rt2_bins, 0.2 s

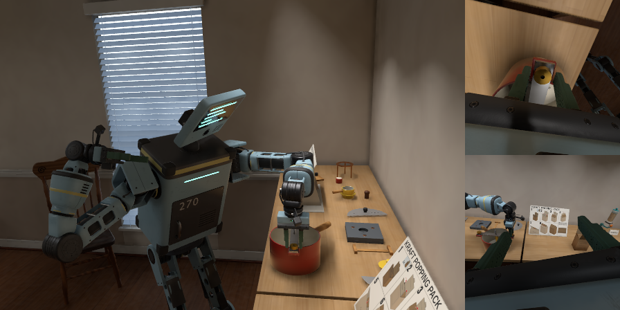R 255 -321 524, 81 58 -7, 57 -74 35, 110. L 527 123 149, 0 1 -100, -79 -61 -1, 38. Base. Camera 1353 -792 838, -76 60 -27, 63 77 -5

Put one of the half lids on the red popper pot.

0 128 128 128 128 128 128 0 128 128 128 128 128 128 166 128 128 128
